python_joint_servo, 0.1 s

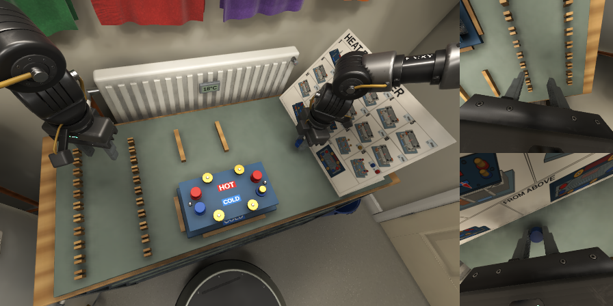R joints 86 38 -122 88 -55 -2 -120, 524 -340 45, 0 0 -100, -99 16 0, 25. L joints 98 23 -121 84 -63 10 -54, 582 229 154, 0 0 -100, 43 90 0, 46. Torso joints 817. Base. Camera 268 73 638, 42 -25 -87, -32 -94 12
right.servo_j([1.503, 0.660, -2.133, 1.536, -0.966, -0.036, -2.099])
right.gripper.move(0.025)
left.servo_j([1.713, 0.396, -2.111, 1.466, -1.100, 0.180, -0.940])
left.gripper.move(0.046)
torso.move(0.817)
base.move(0.000, 0.000, 0.000)

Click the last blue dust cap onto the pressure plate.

right.servo_j([1.570, 0.660, -2.128, 1.655, -1.016, -0.047, -2.126])
right.gripper.move(0.000)
left.servo_j([1.713, 0.396, -2.112, 1.464, -1.099, 0.181, -0.941])
